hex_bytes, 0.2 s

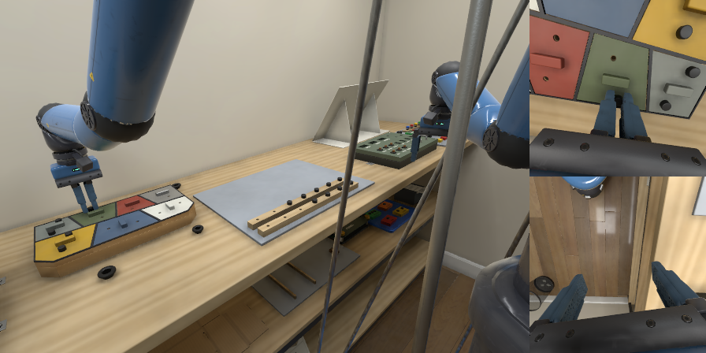R 471 275 731, 0 100 0, -78 0 62, 94. L -477 303 617, 0 100 0, -78 0 -63, 12. Base. Camera 364, -2 38 93, 100 6 0

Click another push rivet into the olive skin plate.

8008008008008008000007FA805886800800800FEB800800800
